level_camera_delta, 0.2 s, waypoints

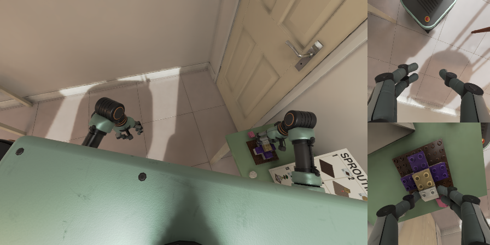R 413 695 232, 0 100 1, -100 0 7, 37, tips 0 -25 145, 12 25 146, -12 32 146. L -254 664 257, 0 100 0, -86 0 -52, 42, tips 0 30 146, 12 -29 147, -12 -28 146. Base. Camera 1501, 0 90 43, 100 0 0

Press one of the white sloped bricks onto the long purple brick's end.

R500500500500500500503t500497500i500502500m500495500 L500500500500500500500t500499500i500500500m500500500 B500500500
